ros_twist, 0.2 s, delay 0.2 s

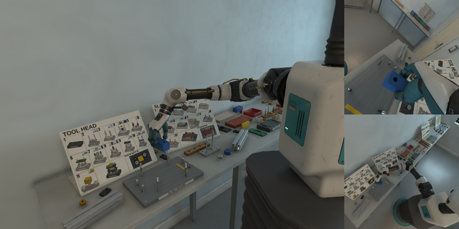R 423 -455 184, 0 1 -100, 74 67 0, 35, tips 15 22 124, 24 71 125, 7 71 125, -10 43 56, -22 41 51. Base. Camera 382 476 664, -2 -94 -35, -100 4 -4

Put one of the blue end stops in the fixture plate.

twist: {linear: {x: 0.000, y: 0.002, z: 0.001}, angular: {x: 0.00, y: 0.00, z: 0.00}}
gripper: {position: 0.020}
thumb: {thumb_x: 0.000, thumb_y: 0.000, thumb_z: 0.000}
index: {index_x: 0.000, index_y: 0.000, index_z: 0.000}
middle: {middle_x: 0.000, middle_y: 0.000, middle_z: 0.000}
ring: {ring_x: 0.000, ring_y: 0.000, ring_z: 0.000}
little: {little_x: 0.000, little_y: 0.000, little_z: 0.000}
cmd_vel: {linear: {x: 0.098, y: 0.029}, angular: {z: 0.16}}
